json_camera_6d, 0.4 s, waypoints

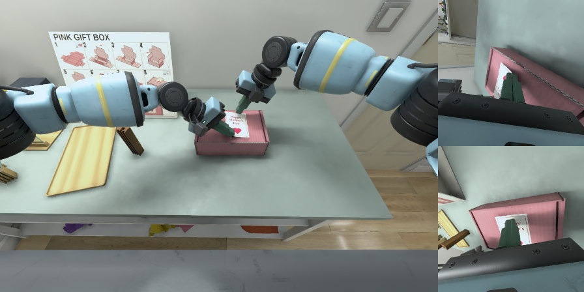R 72 -126 572, -40 52 76, 92 23 32, 0. L 35 -44 526, 74 37 56, -67 49 56, 0. Base. Head 0 53. Camera 1285, 0 -60 -80
{"right": {"position": [0.072, -0.126, 0.572], "rotation": [0.012, -0.823, 0.568, 0.917, 0.235, 0.321], "gripper": 0.000}, "left": {"position": [0.035, -0.044, 0.526], "rotation": [0.065, 0.789, -0.612, -0.668, 0.489, 0.560], "gripper": 0.000}, "base": [0.000, 0.000, 0.000], "head": [-0.001, 0.925]}

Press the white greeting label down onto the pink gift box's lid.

{"right": {"position": [0.067, -0.114, 0.587], "rotation": [0.012, -0.823, 0.568, 0.917, 0.235, 0.322], "gripper": 0.000}, "left": {"position": [0.035, -0.044, 0.526], "rotation": [0.064, 0.789, -0.611, -0.669, 0.489, 0.560], "gripper": 0.000}, "base": [0.000, 0.000, 0.000], "head": [-0.002, 0.925]}
